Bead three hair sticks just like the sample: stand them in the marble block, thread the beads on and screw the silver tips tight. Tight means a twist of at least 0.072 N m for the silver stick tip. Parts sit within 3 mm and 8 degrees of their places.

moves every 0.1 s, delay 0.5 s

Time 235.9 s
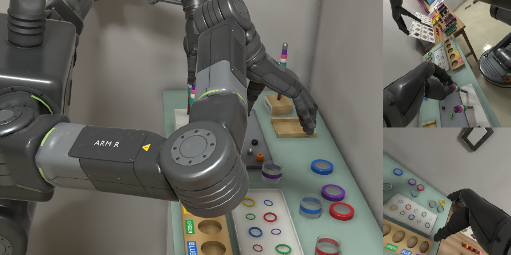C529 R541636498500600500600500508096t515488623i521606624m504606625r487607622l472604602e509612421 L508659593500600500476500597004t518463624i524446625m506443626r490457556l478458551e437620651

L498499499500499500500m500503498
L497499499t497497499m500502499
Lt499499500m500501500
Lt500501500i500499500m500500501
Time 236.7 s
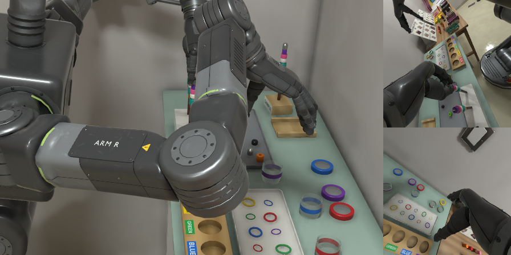C529 R541636498500600500600500508096t515488623i521606624m504606625r487607622l472604602e509612421 L507659592500600500475500597005t518464625i524445625m507442626r490459559l478460554e436621651

Lt498505499i500493500r500501503l501501502
Lt498504500r500501505l501502503
Lt498502500m500499500r500501505l501501503
L499496499r500500502
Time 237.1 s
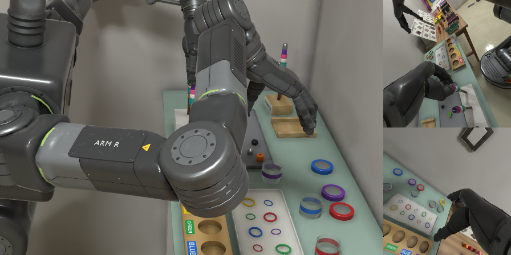C529 R541636498500600500600500508096t515488623i521606624m504606625r487607622l472604602e509612421 L507659592500600500476500597010t518466625i524442625m507440626r490459559l478460554e436621651

L499491499t499500500r500500502l500500502
L500484500
L501477502l500500502
L505478507501499499500t500497500i499501500m500502500l501499501
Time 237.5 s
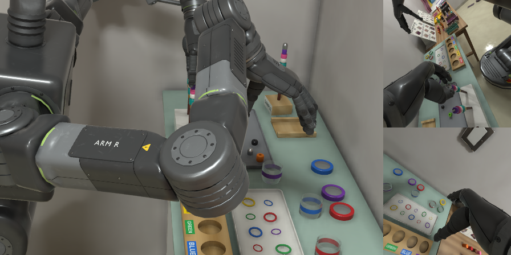C529 R541636498500600500600500508096t515488623i521606624m504606625r487607622l472604602e509612421 L507659592500600500476500597022t516472624i524435625m507434625r490460563l479461556e437621651

L510487513501498500500t500499500m500501500
L517501522500496500500e502496499
L523514529500493500500
L526524534500489500500i500499500
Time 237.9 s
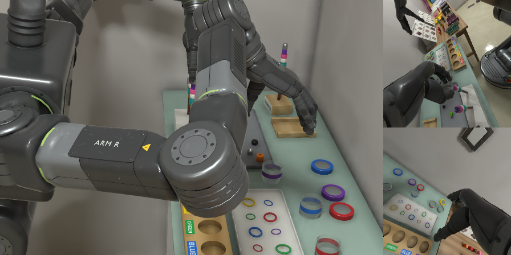C529 R541636498500600500600500508096t515488623i521606624m504606625r487607622l472604602e509612421 L507654593500600500476500597022t515472624i524435625m507434625r490460566l478462559e437619650

L526530534501486500500
L526533534501484499500
L525535533501483499500
L524537532501483499500
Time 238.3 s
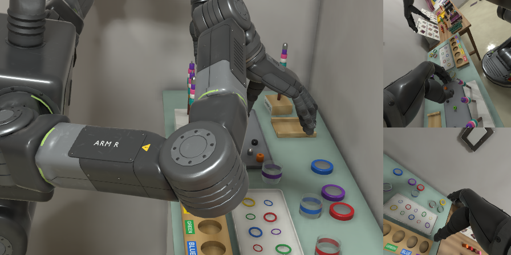C529 R541636498500600500600500508096t515488623i521606624m504606625r487607622l472604602e509612421 L514653601500600500470500596020t515471624i523436625m507435625r490460566l479461560e438618650

L524538531501484500500
L524538530500485499500
L523539529500487499500
L519538526501490499500
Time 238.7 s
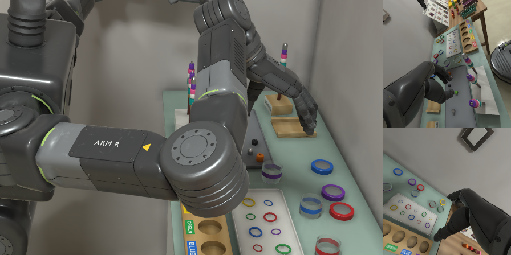C529 R541636498500600500600500508096t515488623i521606624m504606625r487607622l472604602e509612421 L523664613500600500454500589021t515471624i523435625m507435625r490460566l479461560e439620650

L516534520501493499500
L510526513
L505518506
L501509501
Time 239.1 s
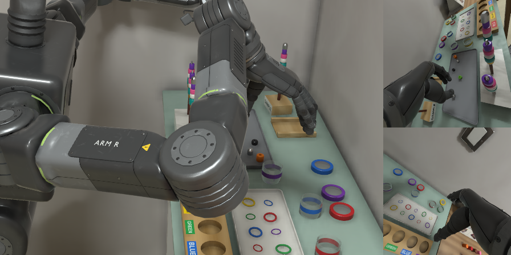C529 R541636498500600500600500508096t515488623i521606624m504606625r487607622l472604602e509612420 L533682628500600500435500576021t515471624i523435625m507435625r490460566l479461560e444622650

L500503499
hold
hold
hold
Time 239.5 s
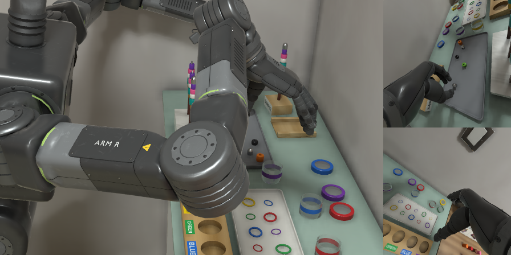C529 R541636498500600500600500508096t515488623i521606624m504606625r487607622l472604602e509612420 L538694634500600501430499572021t515471624i523435625m507435625r490460566l479461560e449624649

hold
L502502496
L504507494
L505514493499499500500
L503518494
L501517496
L500512498t500498500i500502500m500503500
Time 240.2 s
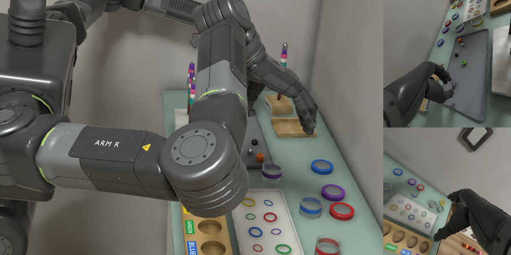C529 R541636498500600500600500508096t515488623i521606624m504606625r487607622l472604602e509612420 L538695634500600501430500572021t515471624i523435625m507435625r490460566l479461560e450624648

L499506499500500500500t500495500i500504500m500505500
L499502499m500505500
L499500499t500496500i500504500m500505500
Lt500496500i500504500m500505500
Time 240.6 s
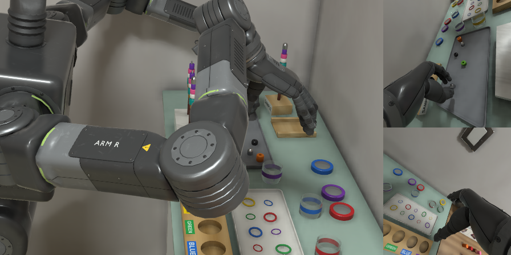C529 R541636498500600500600500508096t515488623i521606624m504606625r487607622l472604602e509612420 L540701632500600500430500571021t515471624i523435625m507435625r490460566l479461560e454626648

Lt500496500i500504500m500505500
Lt499501500i500505500m500500499
Lt500498499i500501500m500502499
Lt500493498i500501499m499504498r500500499l500500499
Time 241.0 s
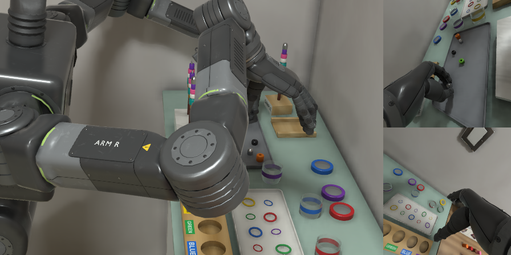C529 R541636498500600500600500508096t515488623i521606624m504606625r487607622l472604602e509612420 L540704632500600500430500571012t515466624i523439625m507440625r490460566l479461560e454627647

Lt501487496i500502498m499506498r500500497l500500497
Lt501490497m499505498
Lt500492498i499503499r500500497l501500497
L499496499m500505498r500500497
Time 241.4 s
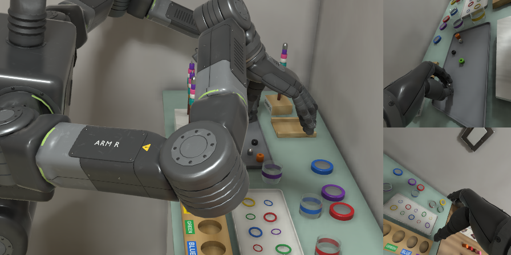C529 R541636498500600500600500508096t515488623i521606624m504606625r487607622l472604602e509612420 L540704632500600500430500571009t515466625i523442626m507443626r490460566l479461560e454627647

L499491499l501500498
L498481498500499500500t500493498r500500497l500500498
L496470497500497500500
L491460494500493500500r500499497l500499498
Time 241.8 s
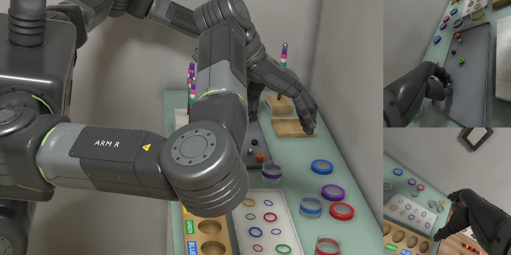C529 R541636498500600500600500508096t515488623i521606624m504606625r487607622l472604602e509612420 L540704632500600500430500571006t516463624i524442625m506443625r490460563l479461557e454627647

L485456490500487500500
L482458488500482500500
L482462487500480500500t500492497i499504499r500499499l500499499
L483468488500480501500t500491497i499505499m500505498
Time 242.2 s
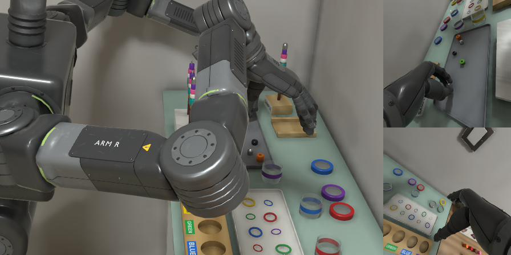C529 R541636498500600500600500508096t515488623i521606624m504606625r487607622l472604602e509612420 L540700632500600500429500571006t516464624i523442625m506443625r490460560l479460554e452625648

L483472488500480501500t500489496i499505498m500506497r500499499l500499499
L482474488500480501500t500490497r499499499
L482474488500479500500
L482475488500480500500m500506498r500499499
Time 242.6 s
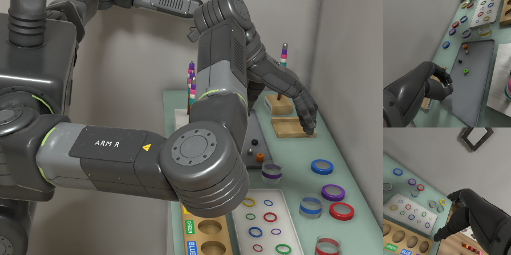C529 R541636498500600500600500508096t515488623i521606624m504606625r487607622l472604602e509612420 L536686629500600500419500559006t516464624i523442625m506443625r490459558l479460553e442624650

L482476487500480500500
L481476487500480501500
L479475486500479501500
L476474485500479500500
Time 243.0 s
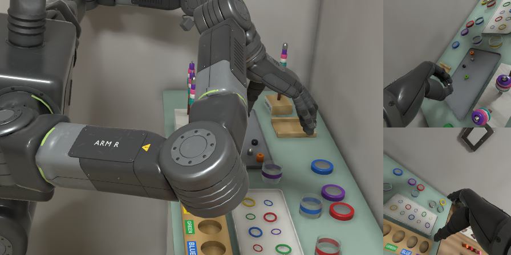C529 R541636498500600500600500508096t515488623i521606624m504606625r487607622l472604602e509612420 L528673624500600500405500532005t516463624i523442625m506444625r490458556l478458551e430628651

L472472482500480500500
L471473480500483501500
L472477481500488501500
L477486484500493501500
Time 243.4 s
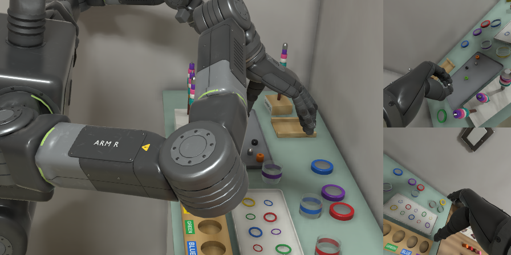C529 R541636498500600500600500508096t515488623i521606624m504606625r487607622l472604602e509612420 L522665620500600500400500508005t516464624i523443625m507444626r490457556l478458551e426629651

L484496489
L492501493
hold
L499500498
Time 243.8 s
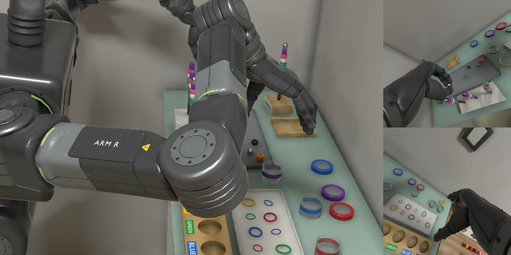C529 R541636498500600500600500508096t515488623i521606624m504606625r487607622l472604602e509612420 L511654612500600500402500479005t516464624i523443625m507444626r490457556l478458551e425629651

hold
hold
L500502496
L501505493
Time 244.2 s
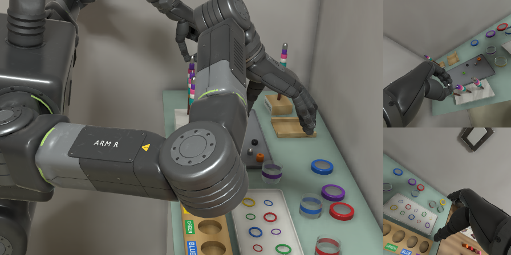C529 R541636498500600500600500508096t515488623i521606624m504606625r487607622l472604602e509612421 L506652609500600500403500475005t516464624i523443625m507444626r490457556l478458551e424629651

L501507492
L500506495
L500506497
L499506499
L499506499
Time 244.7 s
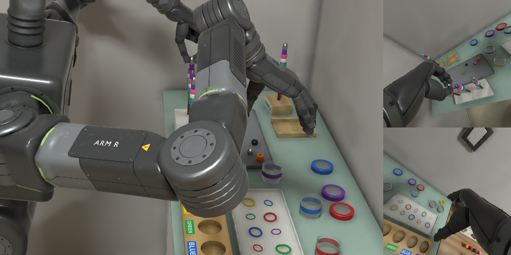C529 R541636498500600500600500508096t515488623i521606624m504606625r487607622l472604602e509612421 L506653608500600500403500475005t516464624i523443625m507444626r490457556l478458551e425629651

L499505499
L500503498
hold
hold
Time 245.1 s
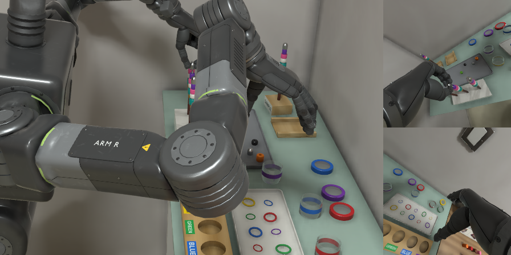C529 R541636498500600500600500508096t515488623i521606624m504606625r487607622l472604602e509612421 L506656607500600500403500475005t516464624i523443625m507444626r490457556l478458551e425629651

hold
L499500500500509500500
L499500500500519500500
L499501500500533500500
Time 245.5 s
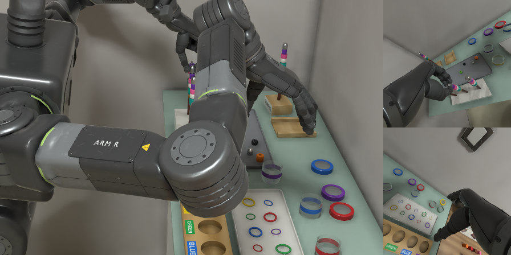C529 R541636498500600500600500508096t515488623i521606624m504606625r487607622l472604602e509612421 L506658607500600500403500475005t516464624i523443625m507444625r490457556l478458551e425629651

L499501499500543500500e486513497
L499500500499549500500
L500500500499550500500
L501501500500550500500
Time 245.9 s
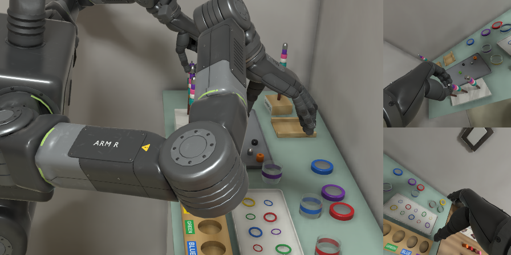C529 R541636497500600500600500508096t515488623i521606624m504606625r487607622l472604602e509612421 L506658607500600500401500487005t516464624i523443625m507444625r490457556l478458551e422631651

L501500499500550500500
L500500499500550500500
L500500499499548500500
L500500499499541500500t499489496i500504499
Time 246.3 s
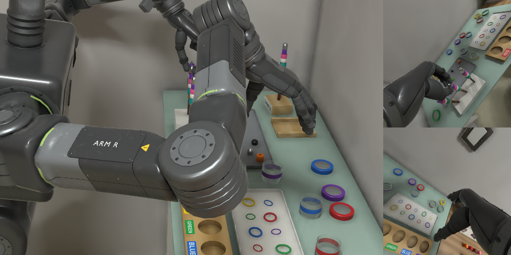C529 R541636498500600500600500508096t515488623i521606624m504606625r487607622l472604602e509612421 L506658607500600500411500546005t516464624i523443625m507444625r490457556l478458551e419634651

L500500499500530500500t499492497i500503499m499504498
L499500499500518500500t500497499i500501499m500501499e514490498
Lt500501500i499500500m500499500
L499500499500492500500t500501500i499499500
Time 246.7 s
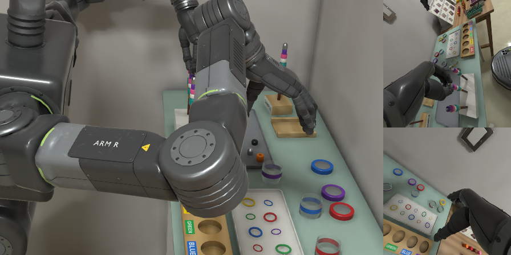C529 R541636498500600500600500508096t515488623i521606624m504606625r487607622l472604602e509612421 L506658607500600500458500591005t516464624i523443625m507444625r490457556l478458551e428628651

L499500499500478500500t500502500i500498500m500498500
L498499499500461500500t500502500i500497500m500497500
L498498499501450500500t500504500i500495500m500493500r500501501l500501501e467523500
L498498499501444500500t499504500r500503503l500500503
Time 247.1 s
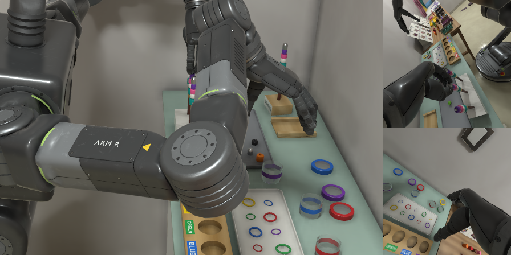C529 R541635498500600500600500508096t515488623i521606624m504606625r487607622l472604602e509612421 L507658607500600500485500599007t516465624i524442625m506444625r490457556l478458551e434624651

L499498498500442500500r500502506l500502505e477520497
Re499496501 L499498498499442499500t499501500i500500501l500501503
L499499498500444499500r500500503e498502499
L499499499500444500500r500500502l500500502
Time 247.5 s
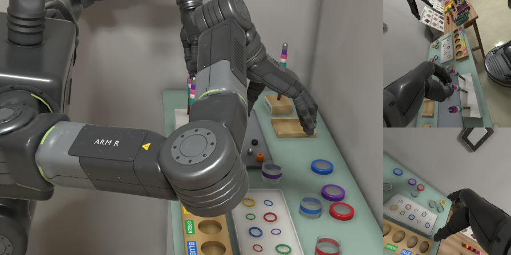C529 R541636498500600500600500508096t515488623i521606624m504606625r487607622l472604602e509612420 L506659607499600500443499582014t516468624i523438625m506440625r490458556l478458551e425629651

L500499499500444500500r500500502
L501499498500443500500r500500502
L501499498500442501500r500500502l501500502e552460496
L500499498500441501500r500500502
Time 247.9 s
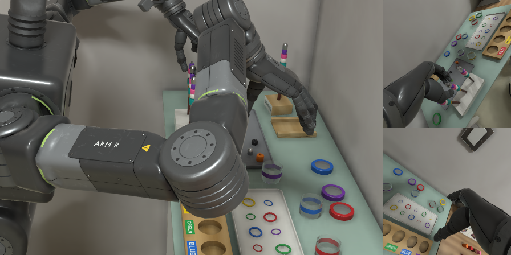C529 R541635498500600500600500508096t515488623i521606624m504606625r487607622l472604602e509612420 L506659607500600500402500519019t515470624i523436625m506436625r490460562l478460556e418634651

L500498500501441501500
L500500498501441501500l500501501e560458479
L500500498501442502500t500499500i500502500m500501500e551453473
L499498499501449502500t500495500i500505500m500505500e537459475
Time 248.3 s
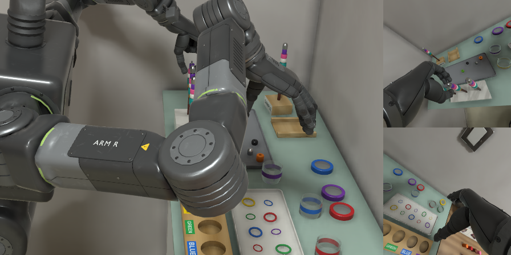C529 R541636498500600500600500508096t515488623i521606624m504606625r487607622l472604602e509612420 L506659606500600499416499446019t515470624i523437626m506436625r490460564l478460558e432624651

L499498500501461501500i500506500e523468479
L499498499500477501500t500496500i500506500m500505500
L499499500500490501500t500496500i500506500m500505500
Lt500501500i500501499m500505500
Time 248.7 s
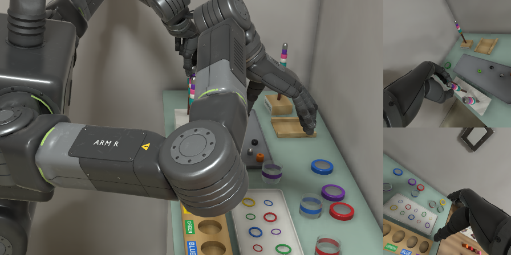C529 R541636498500600500600500508096t515488623i521606624m504606625r487607622l472604602e509612420 L507659606501600499479499402019t515470624i523437626m506436625r490460566l478461560e454607644

Li500500499m500505500
L499499499t501494498i500504499m500501499
Lt501488497i499507499m500501498r500500498l501500498
L499499499500504500500t500491498i499505499m500500499r500500497
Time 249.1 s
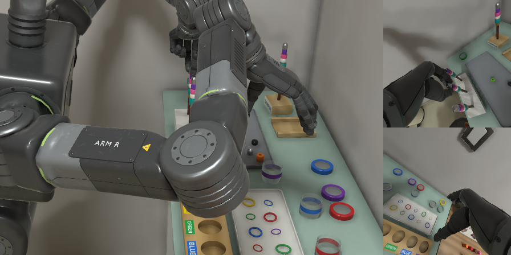C529 R541636497500600500600500508096t515488623i521606624m504606625r487607622l472604602e509612420 L507659606500600500516500401009t515466625i524443626m506442625r490460566l478461560e460599639

L499499499500514499500t500492498i499505498m499502499r500500497l501500497
L498499499500527499500t501492498i499506498m499503499r500500497e482505510
L498499499500541500500r500500497l500500497
L498499500500551500500t502491498r500500497
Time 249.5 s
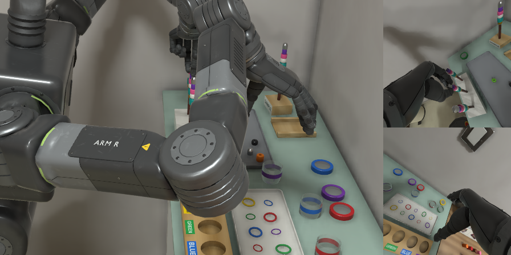C529 R541636497500600500600500508096t515488623i521606624m504606625r487607622l472604602e509612420 L506659606500600500516500401006t515466624i524445626m507444625r490460565l479461559e460599639

L499499500500555499500t502490497i498507497m500503498r500500497l500499498
L499499500500557499500t502489497m500504498r500499497l501499498
L499499500500556499500i498508497l500499498
L499499500500557500500t501489496l500499498
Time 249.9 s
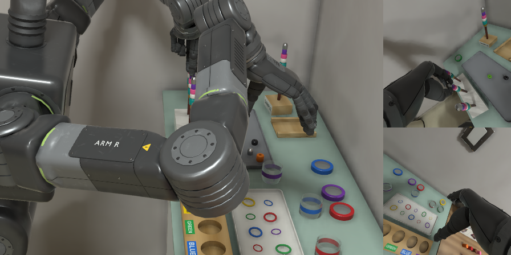C529 R541636497500600500600500508096t515488623i521606624m504606625r487607622l472604602e509612420 L506659606500600500484500401005t515465624i524445626m506444625r490460561l479461556e454601642

L499499500500557499500r499499499
L499499500500557499500
L499498500499556499500
L500498500499556500500t502489497r500499499l500499499
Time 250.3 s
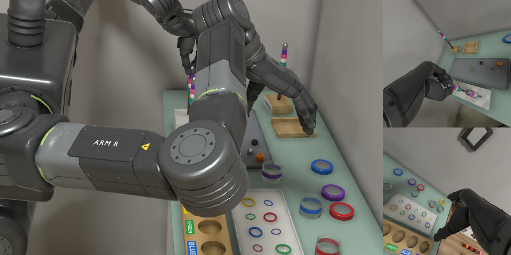C529 R541636498500600500600500508096t515488623i521606624m504606625r487607622l472604602e509612420 L506659606499600499427499432005t515465624i524445626m506445625r491460558l479460553e440614649

L500498500499557500500
L500499500499557500500
L500499499499557499500
L501498499499552499500
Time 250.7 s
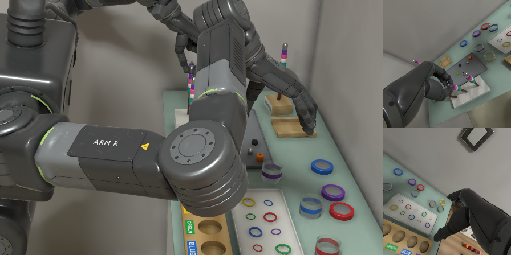C529 R541636498500600500600500508096t515488623i521606624m504606625r487607622l472604602e509612420 L506659607499600500401499512004t515464624i525445626m506444625r490459557l479459552e420635651

L501498499500543499500
L500498499500531500500t501493498i498505498m500502499r500499500
L499499499500516500500t500499500i500501500m500501500r500499500
L499499499500503500500t500501500i500499500m500499500r500501500
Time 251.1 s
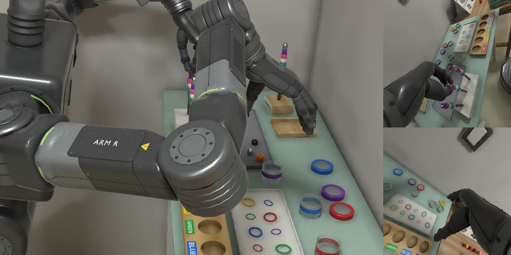C529 R541636498500600500600500508096t515488623i521606624m504606625r487607622l472604602e509612420 L506659607499600500430499571005t515464624i525445626m506444625r490458556l478458551e421634651

L499498499500488500500t500501500i500499500m500498500r500501500
L498499499501474500500t500502500i500498500m500498500
L498499499501459500500t500502500i500498500m500497500
L498498499501449500500t500505500i500492500m500494500r500501502l500501502e471527498
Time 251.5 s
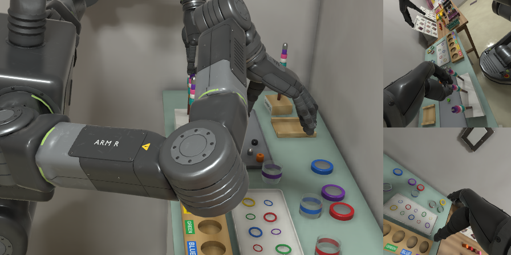C529 R541636498500600500600500508096t515488623i521606624m504606625r487607622l472604602e509612420 L507659607500600500476500597006t515465624i524444626m506444625r490457556l478458551e432624651

L499498499500444499500t500503500i499494499r500501504l500501503
L499498498500443499500l501502506
L499498498500443500500r500501506
L499498498500443500500l500500503
